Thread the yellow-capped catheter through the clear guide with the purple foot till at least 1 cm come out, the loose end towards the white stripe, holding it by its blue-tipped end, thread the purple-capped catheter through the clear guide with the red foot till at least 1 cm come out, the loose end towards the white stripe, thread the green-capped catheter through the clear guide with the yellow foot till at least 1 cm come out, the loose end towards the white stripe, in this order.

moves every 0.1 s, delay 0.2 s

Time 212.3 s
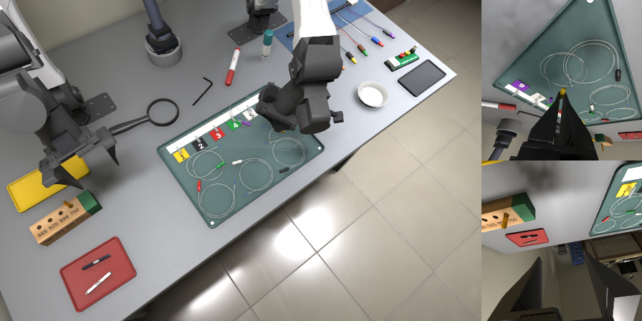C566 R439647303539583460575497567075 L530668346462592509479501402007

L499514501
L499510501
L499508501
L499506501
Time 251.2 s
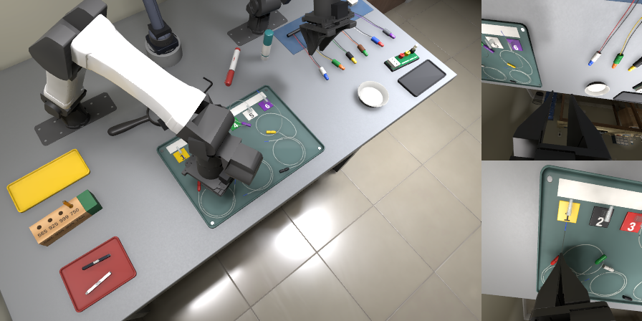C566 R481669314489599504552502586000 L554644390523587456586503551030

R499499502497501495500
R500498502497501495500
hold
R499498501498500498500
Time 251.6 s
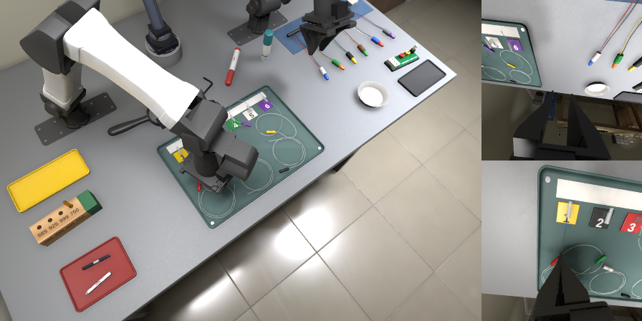C566 R481670315495600500553502585000 L554644390523587456586503551030

hold
hold
R500498500500500500500
hold
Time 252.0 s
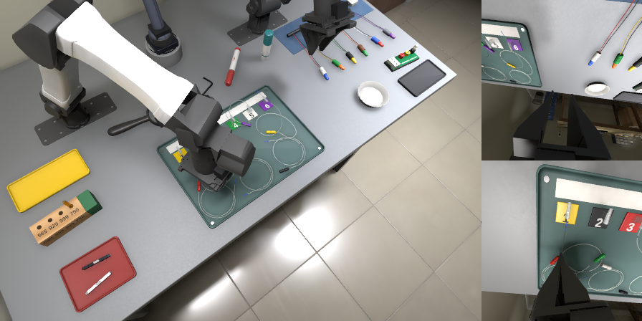C566 R480669315496600499553503585000 L554644390523587456586503551030

R501498501
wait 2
R500499501
R499500502
R498501502
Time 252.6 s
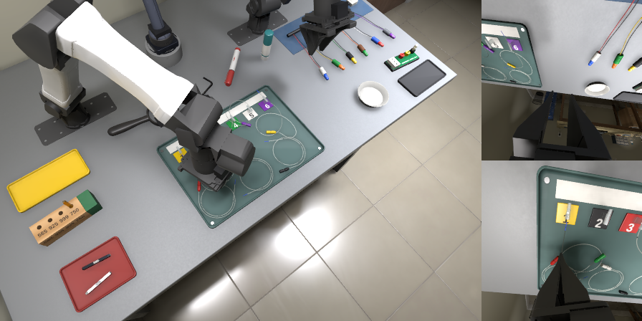C566 R480669315496600499553503585000 L554644390523587456586503551030

R498500503
R496499506
R494498508
R493498509
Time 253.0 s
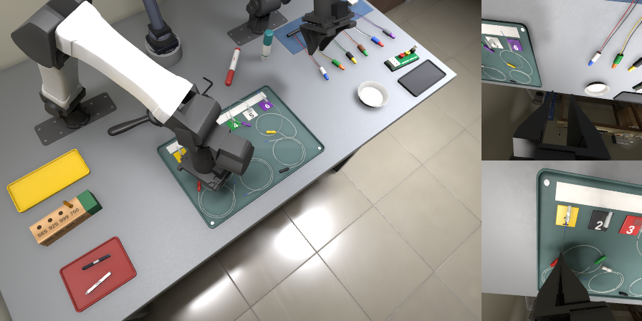C566 R480670316496600499553503585000 L554644390523587456586503551030

R493498509
R493499509
R493498509
R493499509
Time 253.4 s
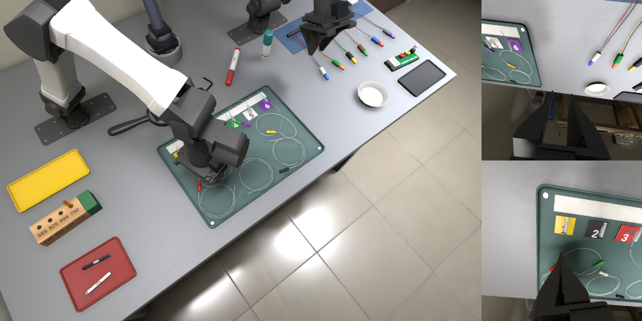C566 R477670320496600499553503585000 L554644390523587456586503551030

R492499509
R493499509499500500500
R494498509
R496498506
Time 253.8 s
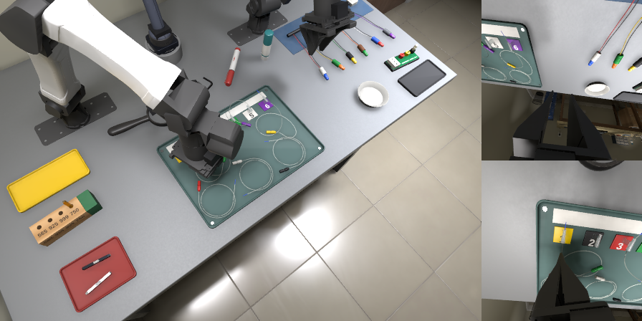C566 R474670323496600499553503585000 L554644390523587456586503551030

hold
hold
hold
hold
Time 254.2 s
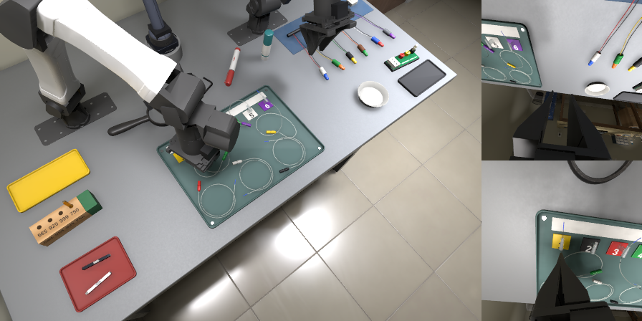C566 R473669325496600499553503585000 L554644390523587456586503551030

hold
hold
hold
R500499501500500500520
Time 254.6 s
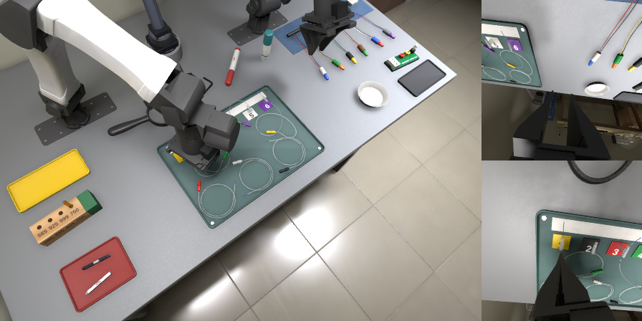C566 R473669325496600499553503585000 L554644390523587456586503551030

R500499501500500500522
R500498499
R501498497
hold
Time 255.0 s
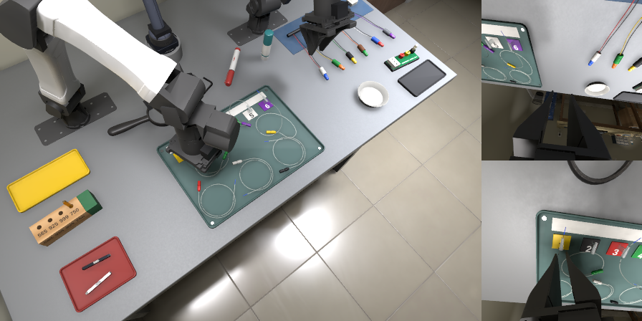C566 R473669325495600499553503585022 L554644390523587456586503551030

R502498499500500500500
hold
hold
R500501499
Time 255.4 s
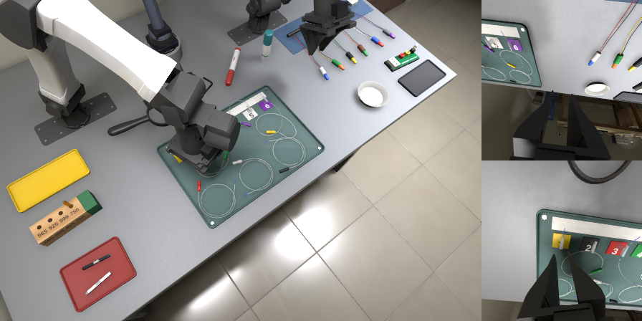C566 R473669325495600499552503585022 L554644390523587456586503551030

hold
hold
R500496499
R501489498500500500504
R500479498499500499500
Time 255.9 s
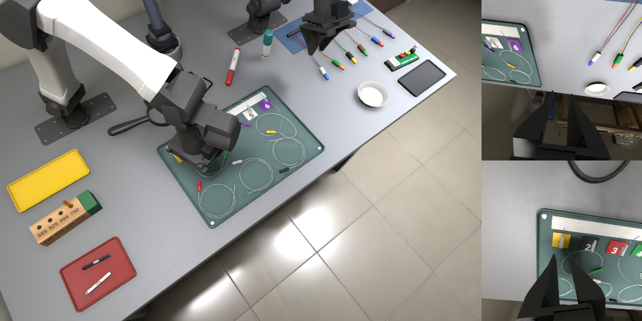C566 R473668325496600499553503585022 L554644390523587456586503551030

R499469498498500498503
R493462497497501496500
R484459494496503493500
R471463494494504491500
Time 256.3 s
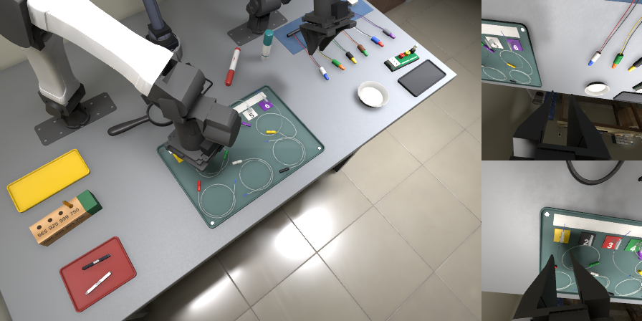C566 R473660324497600498553504585029 L554644390523587456586503551030

R460471494491505488500
R452482496491505488500
R450489497491506488500
R453494497493505489500
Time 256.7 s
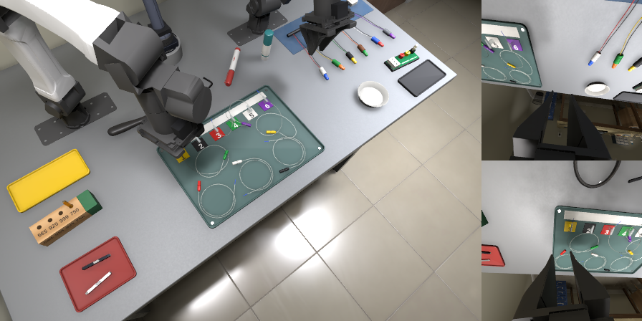C566 R461647322511599487558504581029 L554644390523587456586503551030

R456496499494504490500
R462498500495503492500
R468499501497503494500
R476500501498502496500
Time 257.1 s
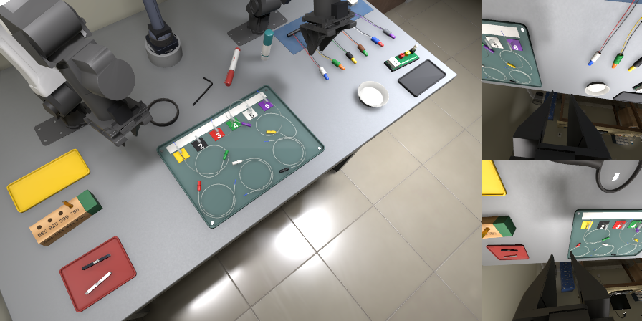C566 R444644322525594475564503576029 L554644390523587456586503551030

R482501502499501498500
R487502503
R492502502
hold
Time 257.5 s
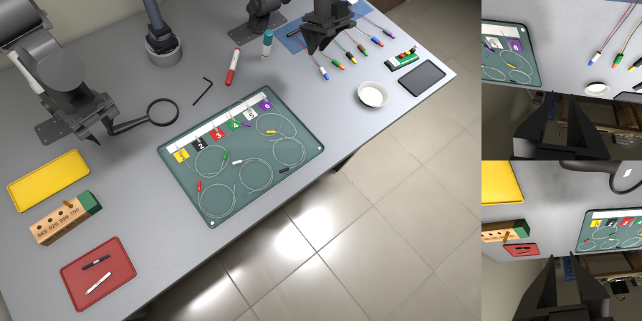C566 R436644322530591470567502574029 L554644390523587456586503551030

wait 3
R499501502501500500500
hold
hold
R498501501
hold
hold
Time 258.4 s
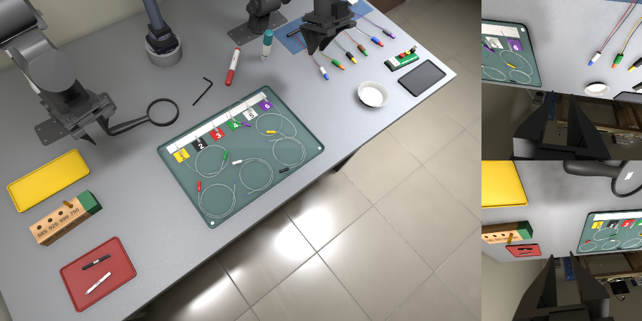C566 R435644322530591471567502575029 L554644390523587456586503551030

hold
hold
hold
hold
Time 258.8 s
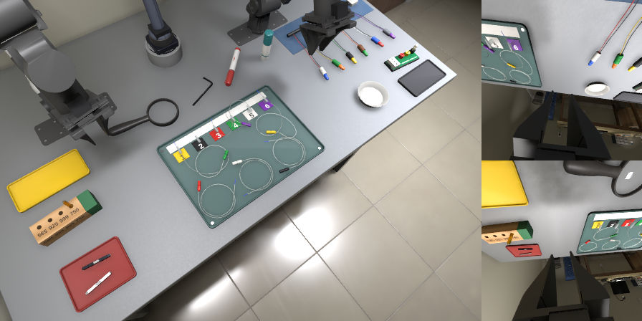C566 R435644322530591471567502574029 L554644390523587456586503551030

hold
hold
hold
hold
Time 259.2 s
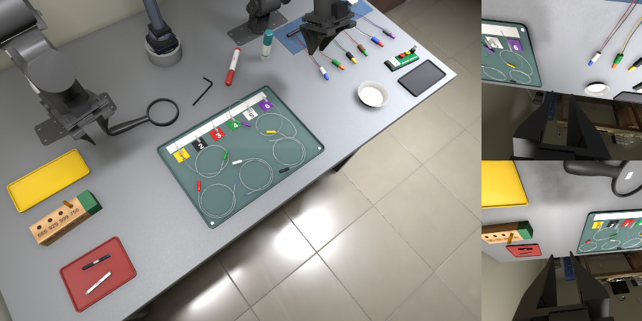C566 R435644322530591471567502574029 L554644390523587456586503551030

done
